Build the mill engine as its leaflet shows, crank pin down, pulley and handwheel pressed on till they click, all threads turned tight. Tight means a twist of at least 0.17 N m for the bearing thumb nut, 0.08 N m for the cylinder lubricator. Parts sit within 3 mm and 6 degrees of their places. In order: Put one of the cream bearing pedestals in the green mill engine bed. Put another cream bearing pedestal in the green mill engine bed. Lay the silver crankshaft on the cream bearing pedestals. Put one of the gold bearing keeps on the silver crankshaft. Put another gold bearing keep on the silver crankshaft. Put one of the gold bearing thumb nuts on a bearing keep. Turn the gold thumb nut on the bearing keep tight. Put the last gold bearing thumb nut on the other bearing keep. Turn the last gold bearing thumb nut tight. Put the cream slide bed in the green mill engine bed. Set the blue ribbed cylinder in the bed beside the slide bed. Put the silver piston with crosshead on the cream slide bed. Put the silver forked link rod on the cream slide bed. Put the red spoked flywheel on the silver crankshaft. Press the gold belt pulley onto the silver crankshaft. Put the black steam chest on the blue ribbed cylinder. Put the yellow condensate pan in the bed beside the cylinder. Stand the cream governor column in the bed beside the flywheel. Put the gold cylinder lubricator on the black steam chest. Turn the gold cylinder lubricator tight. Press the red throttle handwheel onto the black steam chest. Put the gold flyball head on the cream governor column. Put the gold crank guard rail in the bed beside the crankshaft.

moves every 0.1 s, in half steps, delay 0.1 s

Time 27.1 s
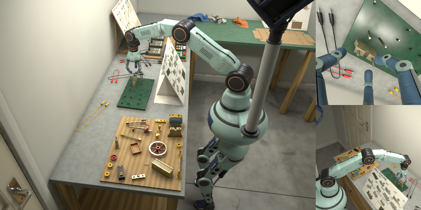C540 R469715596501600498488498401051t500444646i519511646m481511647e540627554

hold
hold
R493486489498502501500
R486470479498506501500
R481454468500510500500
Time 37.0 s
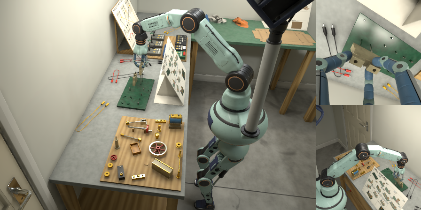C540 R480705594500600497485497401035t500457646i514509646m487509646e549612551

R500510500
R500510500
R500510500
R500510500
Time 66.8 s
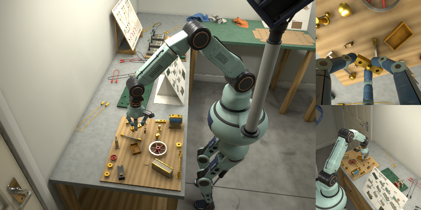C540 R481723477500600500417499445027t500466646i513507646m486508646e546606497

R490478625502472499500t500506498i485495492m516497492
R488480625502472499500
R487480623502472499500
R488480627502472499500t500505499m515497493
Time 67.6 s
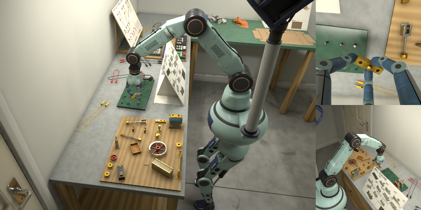C540 R476714532500600499448500415027t500466646i513508647m486508646e547603523

R490484625502476499500
R490486627502476499500
R488490625502478499500
R488492621500480500500t500504499
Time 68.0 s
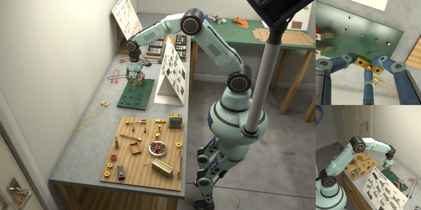C540 R473711560500600500465500406027t500466646i513508647m486508646e546607535

R490496620500482500500
R491500608502486501500
R493504591502488501500
R493506568502492501500m515498493
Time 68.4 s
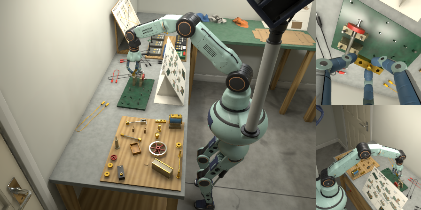C540 R471710586500600499478499402027t500466646i513508647m486508646e543617548

R495510551502494499500
R497508534
hold
R501500502501500502500
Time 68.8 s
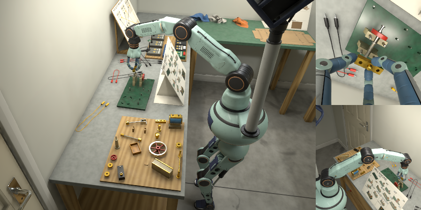C540 R470712598501600500483500401027t500466646i513508647m486508646e541625554

hold
Ri484497492
R500500500t500503499
R498504501498498499500
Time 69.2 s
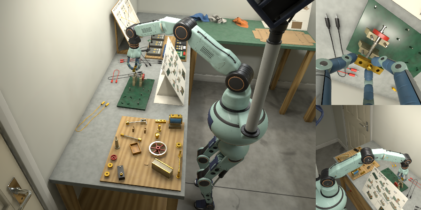C540 R470712598500600500483500401027t500466646i513508647m486509646e541625555

R498506501495496497500
R500508500493496496500i483497492
R500506500
hold
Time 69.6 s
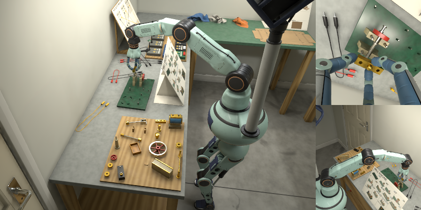C540 R469713598502600497485497401028t500466646i513508647m486509646e540628556

R500502500498500501500
R500506500
R500510500
R500510500
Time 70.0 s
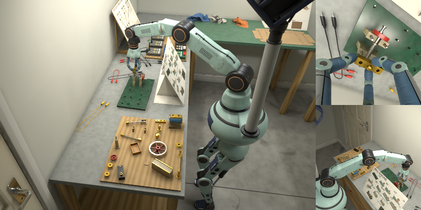C540 R469715598502600495485496401028t500466646i513508647m486509646e540629557

R500510500
R500510500
R500510500
R500510500
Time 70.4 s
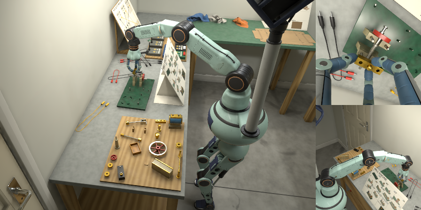C540 R469717598502600495485496401028t500466646i513508647m486509646e539630557

R500510500
R500510500i483496492
R500510500
R500510500
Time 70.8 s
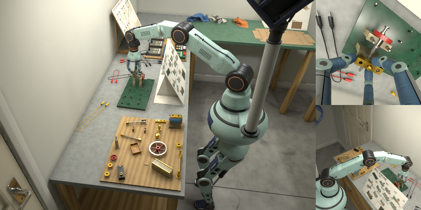C540 R469719598502600495485495401028t500466646i513508647m486509646e539631557

R500510500
R500510500
R500510500
R500510500
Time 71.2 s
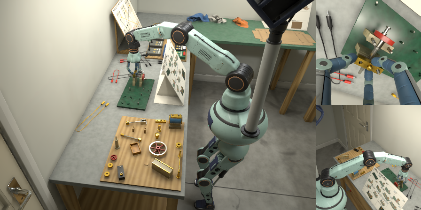C540 R469722598502600495485496401028t500466646i513508647m486509646e538632557

R500508500
hold
hold
hold
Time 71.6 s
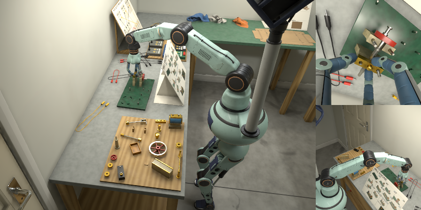C540 R469724598502600495485496401028t500466646i513508647m486509646e538633557

Rt500492501i503502500m497502500
Rt500491501
Rt500491501
Rt500495499i503502499m497502499
Rt500498499i503502500m497502500
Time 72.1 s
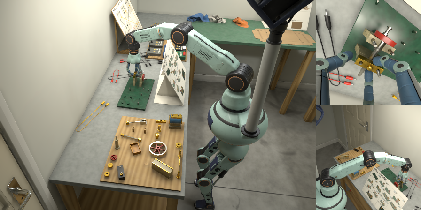C540 R469723598502600495485496401039t500457646i516510646m483511646e538633557

Rt500499500i504502500m498501501
Rm499500501
hold
Ri501500500
Ri500499500
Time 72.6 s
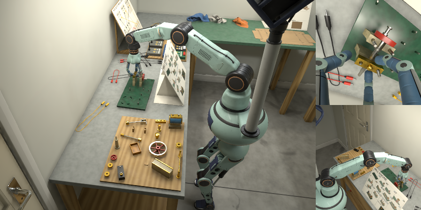C540 R469723598502600495485496401044t500455646i520512646m481511646e538633557

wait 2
R500488500
R500474500m499500500
R502466499
R502466499
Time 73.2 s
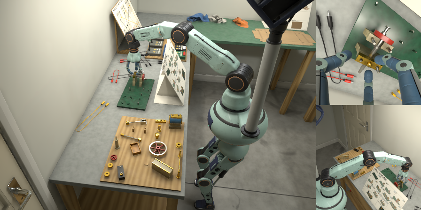C540 R469720598502600495485496401044t500455646i520511646m480511646e539632557

R500478500
hold
hold
hold
Rt500489500i497498500m503498500
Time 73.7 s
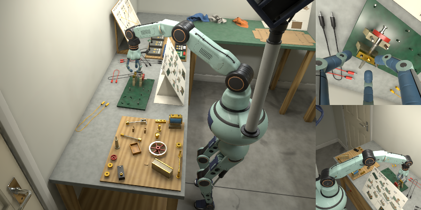C540 R470716598502600495485496401044t500455646i520511646m480511646e539630557

Rt500490500i497498501m503498501
Rt500490500i497498501m503498501
Rt500493500i497498501m503498501
Rt500494500i496498500m504498500
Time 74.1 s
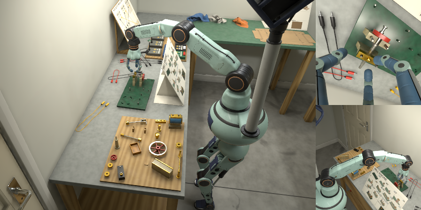C540 R470716598502600495485496401047t500445646i517510647m482510647e539630557

Rt500495500i495498499m504498499
Rt500496500m504498499
hold
Rt500497501
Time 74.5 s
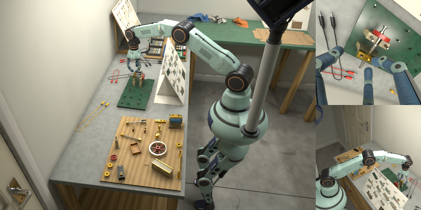C540 R470716598502600495485496401045t500438647i512508647m487508647e539630557

hold
Rt500497500
Rt500496500
R501498498t500496500
R504490482500504500500t500497500
R505480464502510499500t500497500
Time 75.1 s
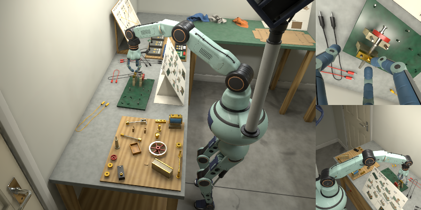C540 R470716598502600495485495401048t500432647i512507647m488507647e539629556

R507478442502516499500t500497500
R506480422500522500500t500497500
R507486401499532498500t500497500
R509492384501542498500t500497500
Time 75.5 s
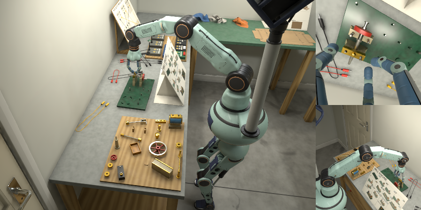C540 R471712586501600496474496404050t500428647i512507647m488507647e542619549

R510496373501550498500t500497500
R513500370502554499500t500496499
R516506372502556499500t500496499
R520508371499558498500t500496499
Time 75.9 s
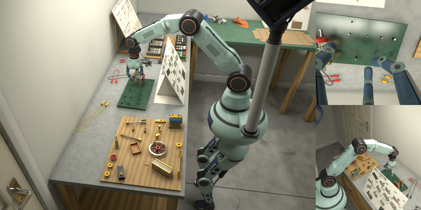C540 R473711559501600498442499419053t500424647i512507647m488507647e546608535

R525510374499560498500
R529512376500560500500
R538516378500558500500
R548518384500554500500
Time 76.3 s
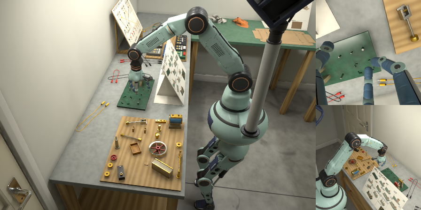C540 R479713531500600499412500452056t500420646i512507647m488507647e550601522

R560520397500548500500
R570520413500542500500
R575518439498534501500
R571516463498526499500
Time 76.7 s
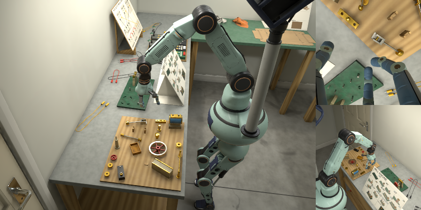C540 R492717509500600501401500487056t500420646i512507647m488507647e556595512

R558512483498516499500
R542508495500510500500
R523504500
R508502500
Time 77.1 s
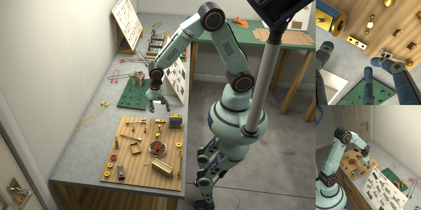C540 R506720504499600500400499502056t500420646i512507647m488507647e562591510

R500500500499500498500
hold
hold
R498518499
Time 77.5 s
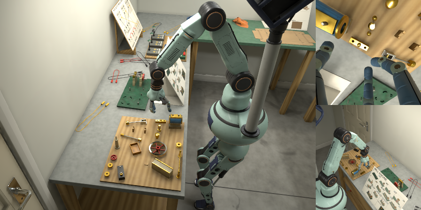C540 R506720504500600500400500502056t500420646i512507647m488507647e562591510

R498538499
R498550499
R498554501
R500554500
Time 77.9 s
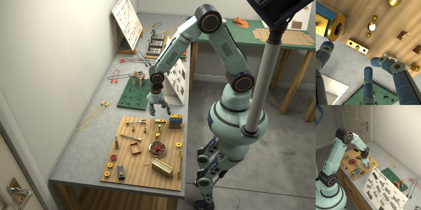C540 R505727503500600500400500502056t500420646i512507647m488507647e557594509

R500552500t500498500
R500544500t500499500
R500532500
R500516500
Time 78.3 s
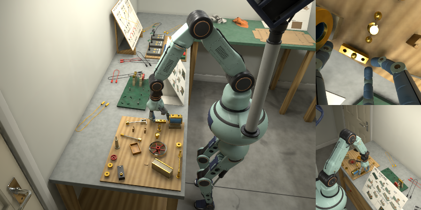C540 R505739503500600500400500502057t500419646i512507647m488507647e548601509

hold
R500500500
hold
Rt500513501i496497500m504498500
Rt500517501
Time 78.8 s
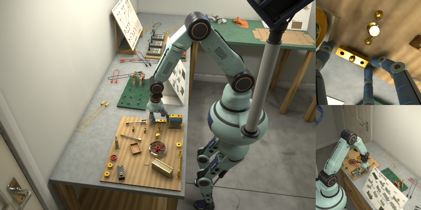C540 R505740503500600500400500502056t500419646i512507647m488507647e548602509

Rt500516500i496497500m504497500
Rt500506500m505497500
Rt500509500i495497497m504497497
Rt500514500i490493493m509494493
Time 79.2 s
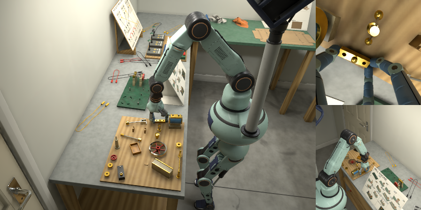C540 R505740503500600500400500502043t500433646i509506647m491506648e548602509

R500502500t500518500i486490490m513491490
R500498500
R500482500i489489492m512489492
R500462500m511490492
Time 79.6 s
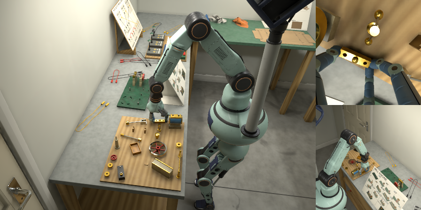C540 R505740503500600500400500502039t500436646i506507646m494506646e548602509

R500442500
R497432503
R466440519499490498500
R432456541499476498500
